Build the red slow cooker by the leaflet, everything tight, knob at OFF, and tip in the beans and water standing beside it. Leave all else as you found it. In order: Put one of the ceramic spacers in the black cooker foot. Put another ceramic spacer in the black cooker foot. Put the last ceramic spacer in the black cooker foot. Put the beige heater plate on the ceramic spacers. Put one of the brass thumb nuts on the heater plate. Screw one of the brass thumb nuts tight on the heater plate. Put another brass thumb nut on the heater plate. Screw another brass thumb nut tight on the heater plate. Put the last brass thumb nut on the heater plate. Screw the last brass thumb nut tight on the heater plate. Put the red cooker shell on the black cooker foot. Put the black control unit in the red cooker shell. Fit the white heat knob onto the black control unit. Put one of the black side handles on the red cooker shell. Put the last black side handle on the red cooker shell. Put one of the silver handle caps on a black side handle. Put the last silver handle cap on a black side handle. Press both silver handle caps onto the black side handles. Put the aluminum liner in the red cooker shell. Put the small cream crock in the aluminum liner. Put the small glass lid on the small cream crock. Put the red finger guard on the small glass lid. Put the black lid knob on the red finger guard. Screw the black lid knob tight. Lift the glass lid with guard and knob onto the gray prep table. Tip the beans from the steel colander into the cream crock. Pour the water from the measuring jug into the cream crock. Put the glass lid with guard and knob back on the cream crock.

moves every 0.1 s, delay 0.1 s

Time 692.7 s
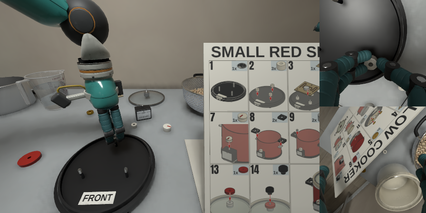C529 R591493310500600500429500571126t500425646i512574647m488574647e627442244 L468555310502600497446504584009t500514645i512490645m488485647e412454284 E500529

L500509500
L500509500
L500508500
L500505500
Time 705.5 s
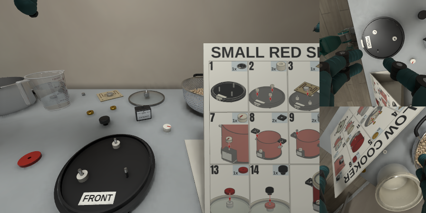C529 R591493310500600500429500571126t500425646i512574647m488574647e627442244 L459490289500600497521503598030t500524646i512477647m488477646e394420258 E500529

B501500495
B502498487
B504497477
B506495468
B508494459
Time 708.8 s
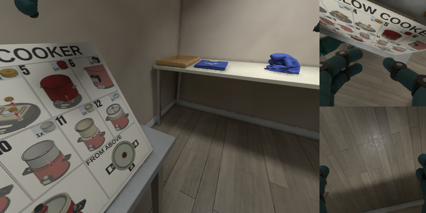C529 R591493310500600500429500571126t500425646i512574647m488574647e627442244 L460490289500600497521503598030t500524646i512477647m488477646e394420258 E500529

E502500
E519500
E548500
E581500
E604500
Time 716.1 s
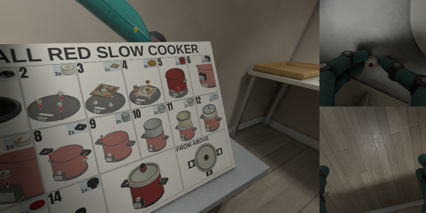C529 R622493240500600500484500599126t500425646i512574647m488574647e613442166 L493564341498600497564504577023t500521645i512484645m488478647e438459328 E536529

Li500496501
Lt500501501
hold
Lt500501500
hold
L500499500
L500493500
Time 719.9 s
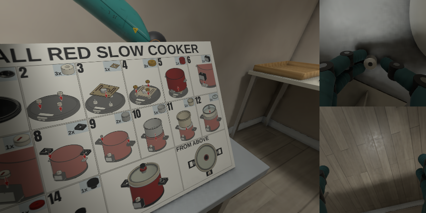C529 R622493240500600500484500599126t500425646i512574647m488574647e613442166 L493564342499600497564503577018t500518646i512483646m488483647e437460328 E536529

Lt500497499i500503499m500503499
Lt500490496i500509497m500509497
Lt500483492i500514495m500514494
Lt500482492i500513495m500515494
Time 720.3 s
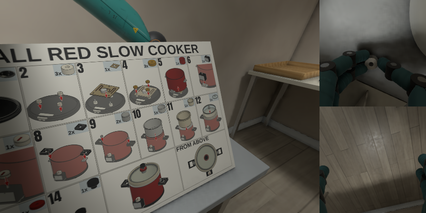C529 R622493240500600500484500599126t500425646i512574647m488574647e613442165 L494564342498600497564503577009t500513644i512490645m488485647e437460328 E536529

Li500510496m500516493
Lt500490496i500502499m500513495
Lt500493497i500499501m500509497
Lt500494498i500498501
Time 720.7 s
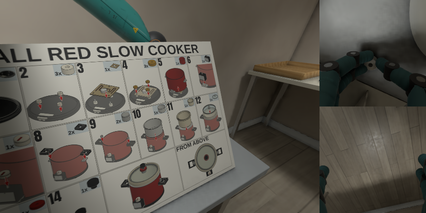C529 R622493240500600500484500599126t500425646i512574647m488574647e613442165 L494564342498600497564503577007t500513644i512493644m488485647e437460328 E536529

Lt500495498m500507497
Lt500498499i500501499m500503499
Lt500501500i500501499m500499500
Lt500502500i500499500m500498500
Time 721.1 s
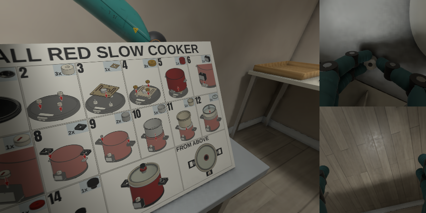C529 R622493240500600500484500599126t500425646i512574647m488574647e613442165 L494564342498600497564503577009t500514645i512491645m488484647e437460328 E536529

Lt500503500i500497500m500497500
Lt500504500i500495500m500496500
Lt500507500i500489501m500494499
Lt500507501i500489502m500496500
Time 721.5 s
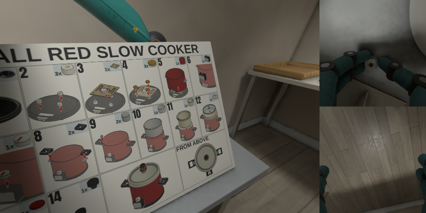C529 R622493240500600500484500599126t500425646i512574647m488574647e613442165 L494564342498600497564503577016t500518645i512488644m488480647e437460328 E536529

hold
Li500495501
hold
hold
L500494500
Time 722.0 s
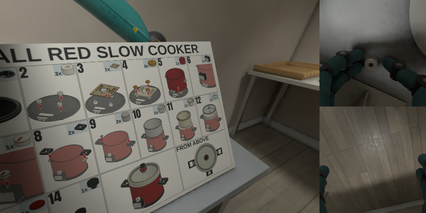C529 R622493240500600500484500599126t500425646i512574647m488574647e613442166 L494564342498600497564503577029t500523646i512478646m488477647e437460328 E536529

L500487500e499489498
L500480500
L500478500
L499482499
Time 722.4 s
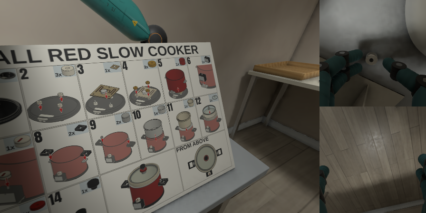C529 R622493240500600500484500599126t500425646i512574647m488574647e612442166 L494558342499600498564503577029t500523646i512477646m488477647e436455327 E536529

L500486500
L500492500
hold
hold
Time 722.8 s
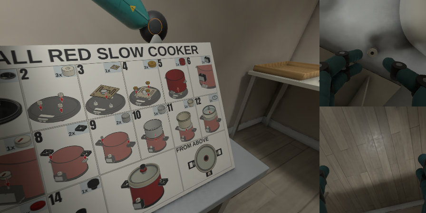C529 R622493240500600500484500599126t500425646i512574647m488574647e613442166 L494553341499600497564503577029t500523646i512477646m488477647e435453326 E536529

hold
L500500501
hold
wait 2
L501507500500501501500
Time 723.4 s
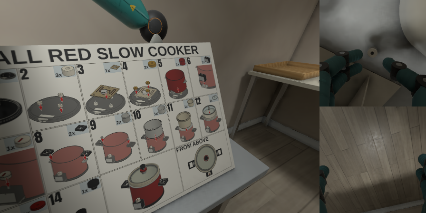C529 R622493240500600500484500599126t500425646i512574647m488574647e613442165 L493553342499600497564503577029t500523646i512477646m488477647e435453326 E536529

L502515500
L502520501
L501520501
L500518500
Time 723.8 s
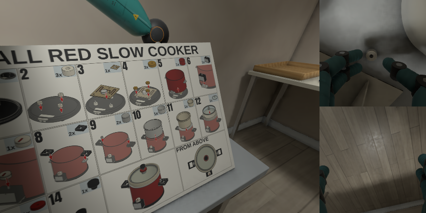C529 R622493240500600500484500599126t500425646i512574647m488574647e612442165 L494559342497600497564504576029t500523646i512477646m488477647e438457327 E536529

L500514499
L500509500
L500505501
L500503500t500501500
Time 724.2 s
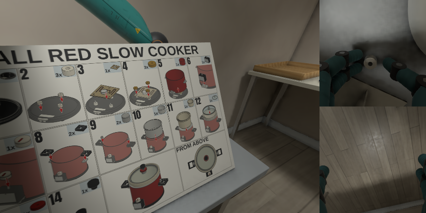C529 R622493240500600500484500599126t500425646i512574647m488574647e613442165 L494564342497600497564504576029t500523645i512477646m488477647e439460327 E536529

hold
hold
L500501499t500503501
L499499499t500498501i500503501m500505500
Lt500497501i500509501m500506500
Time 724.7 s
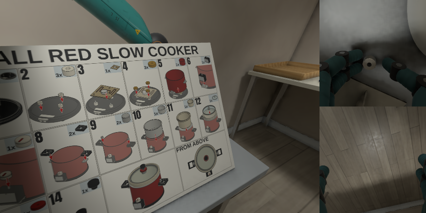C529 R622493240500600500484500599126t500425646i512574647m488574647e613442166 L494564342498600498564503577028t500523645i512477646m488477647e439460327 E536529

Lt500495500i500505500m500506500
Lt500495500i500506500m500506500
Lt500495500i500504500m500505500
Lt500497499i500503499m500503499
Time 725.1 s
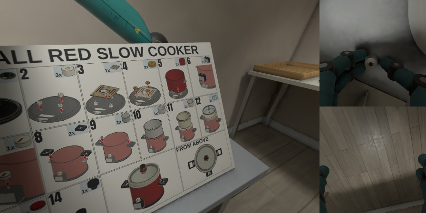C529 R622493240500600500484500599126t500425646i512574647m488574647e613442166 L494564342498600497564504576018t500519646i512484647m488483647e438460327 E536529

Lt500489496i500509497m500509497
Lt500483492i500514494m500514494
Lt500486494i500511496m500513495
Li500507498
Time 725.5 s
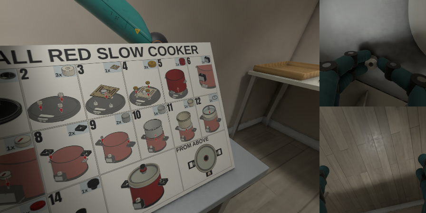C529 R622493240500600500484500599126t500425646i512574647m488574647e613442165 L494564342498600497564504576008t500514644i512491645m488486647e439460327 E536529

Lt500493498i500501500m500511496
hold
Lt500494498i500501500m500509497
L500498500t500495498i500499500m500507498
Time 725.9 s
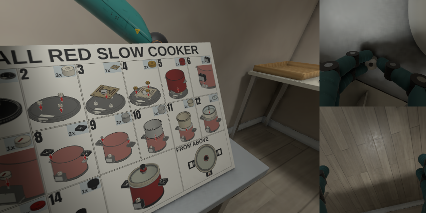C529 R622493240500600500484500599126t500425646i512574647m488574647e613442165 L494564342498600497564504576008t500514645i512492645m488486647e439460327 E536529

L500490500t500496499m500506498
L500478500t500497499m500505498
L500464500t500498499
L500454499500502500500i500499500
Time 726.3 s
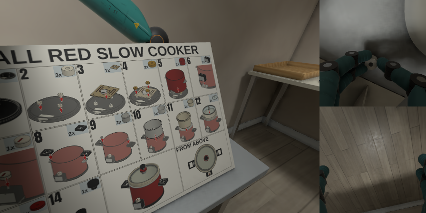C529 R622493240500600500484500599126t500425646i512574647m488574647e613442165 L494560342498600497564503577009t500514645i512491645m488485647e437457327 E536529

L501445498500511500500m500506498e488470494
L501441497500521500500t500496498i500501500m500507497e488470492
L501439496500527500500t500493497i500503499m500509497e486473491
L501439496500529500500t500490496i500505498m500510496e487476491
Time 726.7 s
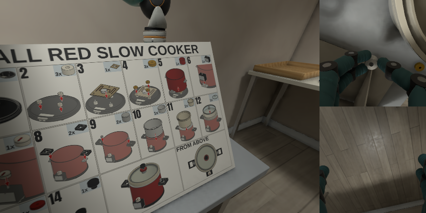C529 R622493240500600500484500599126t500425646i512574647m488574647e613442166 L494537341498600498576503565010t500515645i512490645m488486647e431445325 E536529

L501440494499530500500t500489496i500506498m500512496e489478491
L502439493499530500500t500489496
L503441487500531500500
L504447478500532501500t500490496i500504498
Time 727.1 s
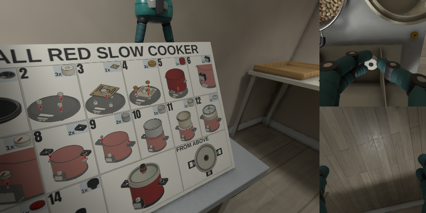C529 R622493240500600500484500599126t500425646i512574647m488574647e613442165 L495507338498600499598502522008t500514645i512491645m488486647e425434319 E536529

L507457467500532501500t500492497i500503499m500509497
L510470456500531501500t500493497i500502499m500508497
L511485447500530501500t500494498e509486495
L512494444500529501500i500502499m500508497e514487496
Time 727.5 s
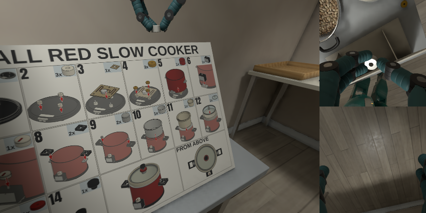C529 R622493240500600500484500599126t500425646i512574647m488574647e613442166 L498492325497600501598503481009t500514645i512491645m488486647e426429318 E536529

L511498446499527501500t500496499i500501500e515490498
L510500453499524500500t500497499i500499500m500507497e518494499
L507500465499518500500t500496498i500501500e516496499
L505499477499512500500t500497499i500499500m500505498e511495498
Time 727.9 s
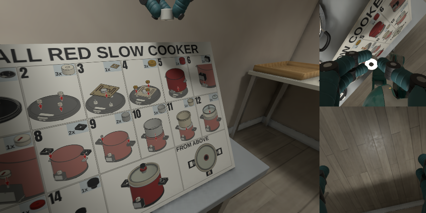C529 R622493240500600500484500599126t500425646i512574647m488574647e613442166 L503490303497600503583504444010t500515645i512490646m488486647e432424316 E536529

L502501488
Lt500495499i500501500m500506498
L500499500500500500500t500495498
hold
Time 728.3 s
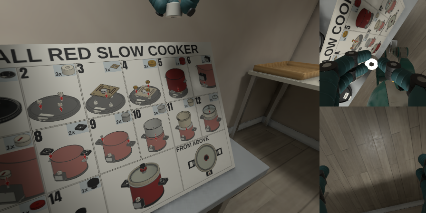C529 R622493240500600500484500599126t500425646i512574647m488574647e613442165 L504490296497600502576504435010t500515645i512490646m488486646e435423316 E536529

hold
Lt500496499 B496503500
Lm500505498 B488507500
B479512500
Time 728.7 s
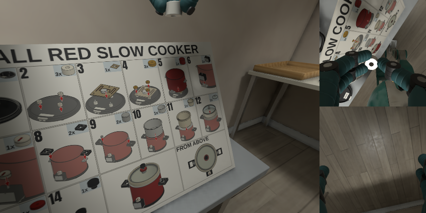C529 R622493240500600500484500599126t500425646i512574647m488574647e612442165 L504490296497600502576504435010t500515645i512490646m488486646e435423316 E536529

Lt500497499i500500499 B471517500
Li500499500m500504499 B464522500
B458526501
Lm500505499 B452529501
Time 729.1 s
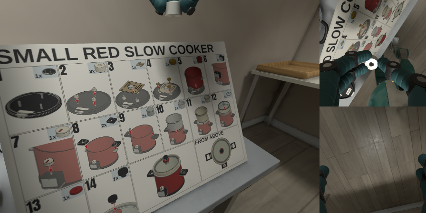C529 R622493240500600500484500599126t500425646i512574647m488574647e610442165 L504490296497600502576504435010t500515645i512490646m488486647e432423315 E536529

Li500501500 B447532500
Lm500505498 B444534500
L500500499 B441536500
Lt500498499i500499500m500504498 B440536501
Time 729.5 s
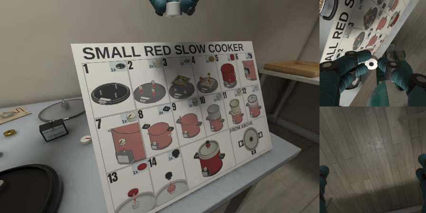C529 R622493240500600500484500599126t500425646i512574647m488574647e609442164 L504490296497600502576504435010t500515645i512490646m488486647e431423314 E536529

B441536501
B442535500
Lt500496499i500501500m500505499 B445533500
Lt500494498i500503499m500506498 B448531500
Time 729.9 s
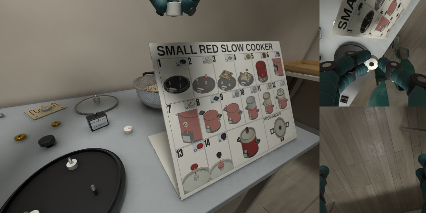C529 R622493240500600500484500599126t500425646i512574647m488574647e613442166 L504490296497600502576504435011t500516645i512489646m488486646e435423316 E536529

Lt500493498i500504499m500507498 B453529500
B459525500
Lt500495498i500502499 B465521501
Lt500496499i500501500m500505499 B472517501
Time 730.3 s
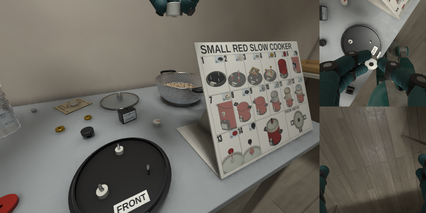C529 R622493240500600500484500599126t500425646i512574647m488574647e613442166 L504490296497600503576504435010t500515645i512490646m488486647e436423316 E536529

Lt500497499m500504499 B480512500
Lt500498499i500499500 B489506500
hold
Lt500499499m500503499
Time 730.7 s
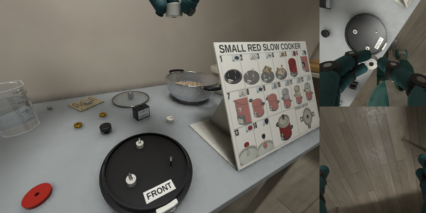C529 R622492240500600500484500599126t500425646i512574647m488574647e613442166 L504490296497600503576504435011t500515646i512490646m488486647e436423316 E536529

Lt500498499i500501500m500504498
Lt500497499m500505498
Lt500495499i500502500m500506498
Lt500494498i500503499
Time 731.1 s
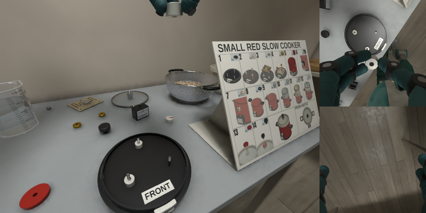C529 R622493240500600500484500599126t500425646i512574647m488574647e613442165 L504490296497600502576504435011t500516645i512490646m488486647e435423316 E536529

Li500502499
Lt500496498i500501499m500505498
Lt500497499m500504499
hold
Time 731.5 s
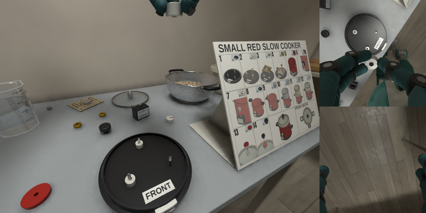C529 R622493240500600500484500599126t500425646i512574647m488574647e613442165 L504490296497600502576504435010t500515645i512490646m488486647e435423316 E536529

L500504500500501500500m500505498
L500513500500503500500t500496499m500506498
L499526500500505500500
L498539500500507500500
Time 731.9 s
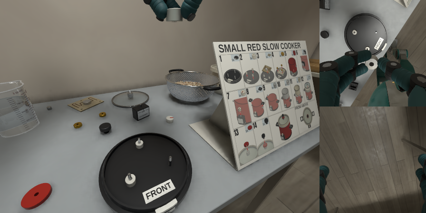C529 R622493240500600500484500599126t500425646i512574647m488574647e613442166 L504492296497600503575504434010t500516645i512490645m488486647e436424316 E536529

L498549499500509500500
L498557499500511500500e512523511
L498560499500512500500e513525511
L498561499500512499500e513530511
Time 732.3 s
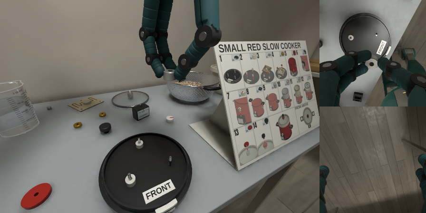C529 R622493240500600500484500599126t500425646i512574647m488574647e613442165 L504512296497600503566504425010t500515646i512490645m488486647e439432321 E536529

L498559499500512499500e514531510
L498553499500510500500
L498544499500508500500
L499531500500506499500
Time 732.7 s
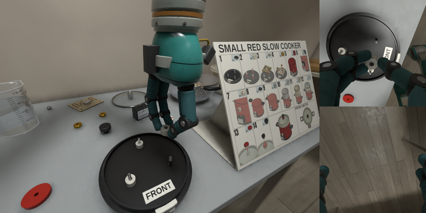C529 R622493240500600500484500599126t500425646i512574647m488574647e613442165 L503540295497600503551504414010t500515646i512490645m488486647e447448326 E536529

L500520500500504499500
L500509500
hold
L500500500
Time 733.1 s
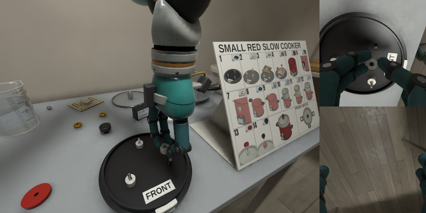C529 R622493240500600500484500599126t500425646i512574647m488574647e613442165 L503547295498600503546504411010t500515646i512490645m488486647e448452326 E536529

hold
L501500500
L504500499
L506499498
hold
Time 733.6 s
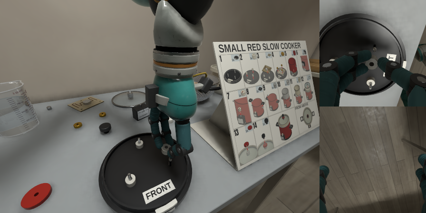C529 R622493240500600500484500599126t500425646i512574647m488574647e613442165 L504547295498600503546504411010t500515646i512490645m488486647e449452326 E536529

hold
hold
L502504500
L503508501
L504509502m500504498
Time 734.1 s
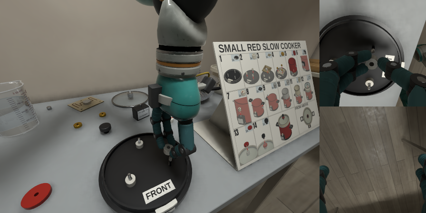C529 R622493240500600500484500599126t500425646i512574647m488574647e613442165 L505547295498600503546504411010t500515646i512490645m488486647e450452326 E536529

L503507502
L502506501
L501506500i500501500m500505499
L500506500
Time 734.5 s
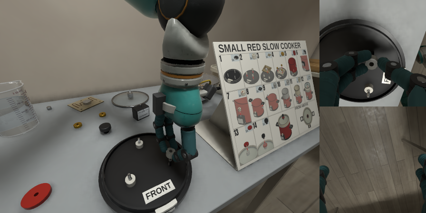C529 R622493240500600500484500599126t500425646i512574647m488574647e613442165 L506551295498600503546504411010t500515646i512490645m488486646e451455326 E536529

L500506500
L500506500i500501500
L500508500t500497499m500504499
L500509500e504503500
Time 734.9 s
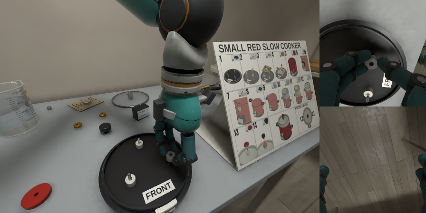C529 R622493240500600500484500599126t500425646i512574647m488574647e613442165 L506553295498600503546504411010t500515646i512490646m488486647e452457326 E536529

L500509500t500498499i500500499m500503499
L500509500i500499500
L500509500t500499499
L500505500t500497499i500501500m500505498
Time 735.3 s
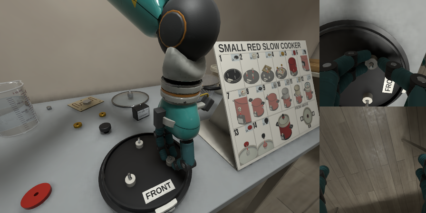C529 R622493240500600500484500599126t500425646i512574647m488574647e613442166 L506557295498600503546504412011t500516645i512489646m488485647e454459327 E536529

hold
Lt500495498i500503499m500506498
hold
Lt500496499i500501500m500504499
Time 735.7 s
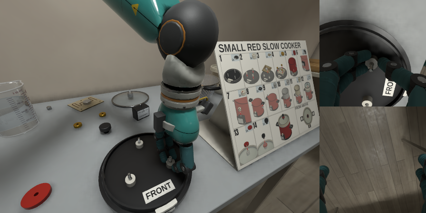C529 R622493240500600500484500599126t500425646i512574647m488574647e613442165 L506559295498600503546504411010t500515645i512490646m488486647e454460327 E536529

Lt500499500m500501500
Lt500501500i500499500m500499500
Lt500503500i500497500m500498500
Lt500504500i500496500m500497500
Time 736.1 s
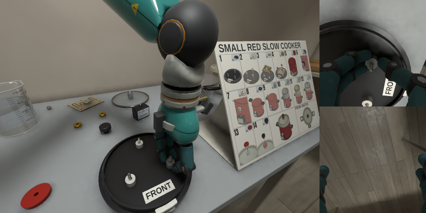C529 R622493240500600500484500599126t500425646i512574647m488574647e613442165 L506559295498600503546504411012t500516645i512489646m488485647e454460327 E536529

Lt500505500i500495500m500496500
Li500492500m500495499
hold
Li500495501
